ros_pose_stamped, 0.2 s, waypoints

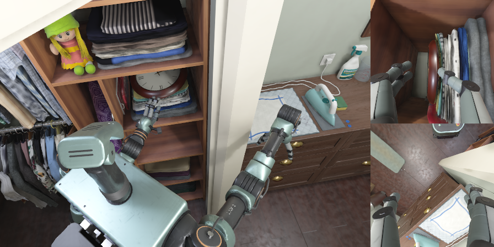R 656 -238 1162, 0 0 -100, 0 100 0, 126, tips 0 -75 146, 12 74 147, -12 74 147. L 485 284 1291, 97 20 11, 11 2 -99, 51, tips 0 20 146, 12 -48 147, -12 -48 147. Camera -30 -309 2131, 47 40 -79, 59 -81 -6
right_pose: {position: {x: 0.6565, y: -0.2375, z: 1.1621}, orientation: {x: 0.000, y: -1.000, z: 0.000, w: 0.001}}
right_gripper: {position: 0.1261}
right_thumb: {thumb_x: 0.0000, thumb_y: -0.0749, thumb_z: 0.1456}
right_index: {index_x: 0.0115, index_y: 0.0736, index_z: 0.1467}
right_middle: {middle_x: -0.0115, middle_y: 0.0736, middle_z: 0.1467}
left_pose: {position: {x: 0.4845, y: 0.2838, z: 1.2915}, orientation: {x: -0.518, y: 0.421, z: -0.469, w: 0.578}}
left_gripper: {position: 0.0510}
left_thumb: {thumb_x: 0.0000, thumb_y: 0.0200, thumb_z: 0.1462}
left_index: {index_x: 0.0115, index_y: -0.0481, index_z: 0.1470}
left_middle: {middle_x: -0.0115, middle_y: -0.0481, middle_z: 0.1470}

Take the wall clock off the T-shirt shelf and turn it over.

right_pose: {position: {x: 0.6565, y: -0.2371, z: 1.1623}, orientation: {x: 0.000, y: -1.000, z: 0.000, w: 0.001}}
left_pose: {position: {x: 0.4845, y: 0.2837, z: 1.2915}, orientation: {x: -0.516, y: 0.422, z: -0.468, w: 0.580}}
left_gripper: {position: 0.0499}
left_thumb: {thumb_x: 0.0000, thumb_y: 0.0178, thumb_z: 0.1461}
left_index: {index_x: 0.0115, index_y: -0.0497, index_z: 0.1469}
left_middle: {middle_x: -0.0115, middle_y: -0.0497, middle_z: 0.1469}
